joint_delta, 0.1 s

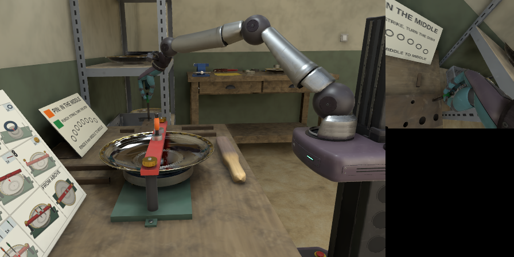R joints 43 51 20 49 -17 45 3, 669 -400 946, 0 0 -100, 86 -51 0, 4, tips 15 36 124, 24 53 125, 6 57 125, -10 41 60, -22 41 54. Torso joints 570. Base. Camera 530 814 1147, -5 -96 -28, -100 5 -1

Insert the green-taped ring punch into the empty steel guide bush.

R494434514545510523494496t500506498i500498499m500496498r500501499l500500500 B500500500
